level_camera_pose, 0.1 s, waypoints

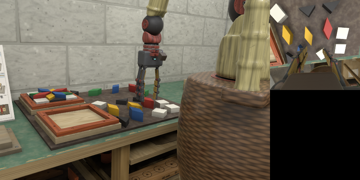R 64 236 904, 0 100 -1, 86 1 52, 61. Base. Camera 1186, 1 23 97, 100 -5 0
R516559476500600499586501552061 B500500500

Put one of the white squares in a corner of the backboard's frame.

R535559485500600500585500553061
